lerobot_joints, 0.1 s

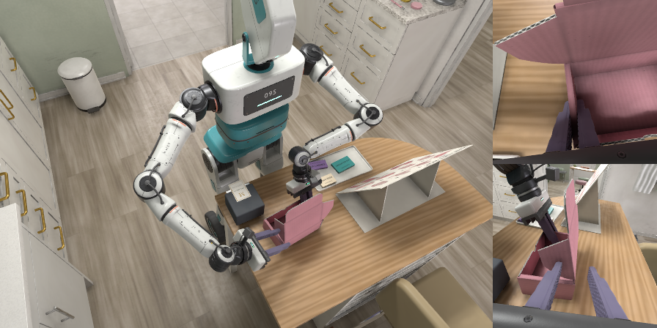R joints 69 55 -86 76 -35 63 -93, 505 -168 115, 0 87 -50, 100 0 0, 48. L joints 71 18 -100 110 40 -85 100, 443 20 19, 46 0 -89, 1 -100 1, 9. Torso joints 395. Base. Camera 834 -520 1183, -50 31 -81, 52 85 1
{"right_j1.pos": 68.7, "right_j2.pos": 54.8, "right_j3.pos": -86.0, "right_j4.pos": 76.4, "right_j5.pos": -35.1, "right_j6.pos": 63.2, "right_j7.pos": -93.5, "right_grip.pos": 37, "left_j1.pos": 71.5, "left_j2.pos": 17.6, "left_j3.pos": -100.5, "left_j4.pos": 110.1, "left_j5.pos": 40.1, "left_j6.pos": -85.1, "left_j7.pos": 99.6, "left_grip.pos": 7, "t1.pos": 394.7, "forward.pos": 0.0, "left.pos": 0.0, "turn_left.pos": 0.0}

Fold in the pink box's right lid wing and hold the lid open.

{"right_j1.pos": 68.7, "right_j2.pos": 53.2, "right_j3.pos": -86.6, "right_j4.pos": 77.8, "right_j5.pos": -35.8, "right_j6.pos": 60.2, "right_j7.pos": -92.0, "right_grip.pos": 31, "left_j1.pos": 71.5, "left_j2.pos": 16.9, "left_j3.pos": -100.6, "left_j4.pos": 109.4, "left_j5.pos": 40.3, "left_j6.pos": -85.4, "left_j7.pos": 99.4, "left_grip.pos": 5, "t1.pos": 394.6, "forward.pos": 0.0, "left.pos": 0.0, "turn_left.pos": 0.0}
